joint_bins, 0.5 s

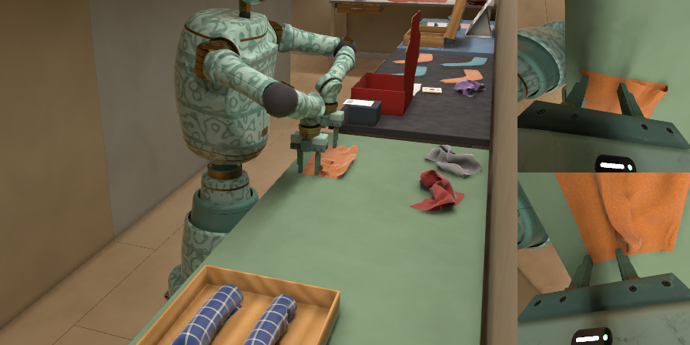R joints 90 36 -111 126 -138 87 -22, 349 -127 814, 0 1 -100, 100 1 0, 43. L joints 87 40 -108 128 92 -91 29, 340 140 814, 0 -1 -100, 100 -3 0, 53. Torso joints 288. Base. Camera 803 -1813 1512, -32 87 -38, 94 35 0

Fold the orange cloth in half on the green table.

128 128 128 126 130 128 126 90 129 127 128 127 129 127 128 113 128 128 128 128
